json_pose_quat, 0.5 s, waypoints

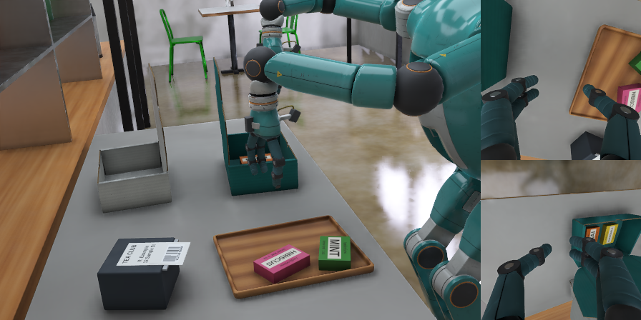R 504 -224 173, 9 27 -96, -2 96 27, 27, tips 0 -23 146, 12 21 147, -12 21 147. L 597 261 108, 1 -1 -100, -29 96 -1, 69, tips 0 44 145, 12 -42 147, -12 -43 147. Base. Camera 731 1331 550, -7 -93 -35, -99 10 -8
{"right": {"position": [0.504, -0.224, 0.173], "rotation": [0.046, -0.006, 0.989, 0.138], "gripper": 0.027, "thumb": [0.000, -0.023, 0.146], "index": [0.012, 0.021, 0.147], "middle": [-0.012, 0.021, 0.147]}, "left": {"position": [0.597, 0.261, 0.108], "rotation": [0.003, -0.147, 0.989, -0.004], "gripper": 0.069, "thumb": [0.000, 0.044, 0.145], "index": [0.012, -0.042, 0.147], "middle": [-0.012, -0.043, 0.147]}, "base": [0.000, 0.000, 0.000]}

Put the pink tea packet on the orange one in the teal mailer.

{"right": {"middle": [-0.012, 0.020, 0.146]}, "left": {"position": [0.608, 0.465, 0.097], "rotation": [0.005, -0.276, 0.961, 0.000]}}
